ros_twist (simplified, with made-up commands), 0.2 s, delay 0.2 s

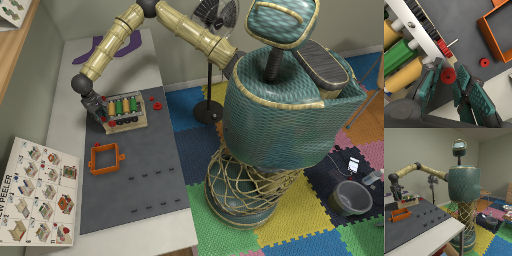R 779 -241 131, -1 1 -100, 76 65 0, 30. Base. Camera 434 569 1012, -9 -58 -81, -98 20 -4

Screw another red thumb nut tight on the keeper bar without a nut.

twist: {linear: {x: -0.001, y: 0.003, z: 0.001}, angular: {x: -0.03, y: 0.01, z: -1.85}}
gripper: {position: 0.000}
cmd_vel: {linear: {x: 0.000, y: 0.000}, angular: {z: 0.00}}
